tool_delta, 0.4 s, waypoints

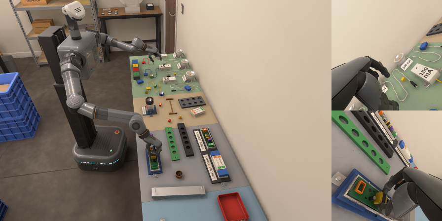R -64 996 767, -8 94 -34, 100 8 -3, 11, tips 17 27 123, 25 63 124, 6 45 63, -14 42 57. L -75 896 1715, 35 94 6, -94 34 8, 38, tips 17 -9 124, 27 -84 125, 6 -43 75, -13 -40 67. Base. Camera 1050, 0 65 76, 100 0 0

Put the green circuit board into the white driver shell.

R501498504487502505489t503513497i499488496m500500501r500500500 L500500500t500501500i500500500m500499500r500500500
